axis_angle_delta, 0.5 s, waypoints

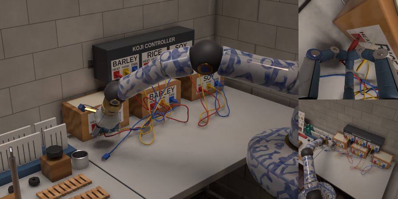R 686 324 845, 59 -15 -79, 17 -94 30, 0, tips 0 -9 133, 6 3 131, -6 7 134. Base. Camera -500 1107 1548, 70 -60 -38, -65 -76 -1

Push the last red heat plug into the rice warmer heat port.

position: 0.5 0.1 0.0; rotation: 0.05 -1.00 0.04 1.3; gripper: 0.0; thumb: 0.0 1.1 -0.8; index: -1.2 -0.6 -0.9; middle: 1.4 -1.2 -1.4
base: 0.0 0.0 0.0
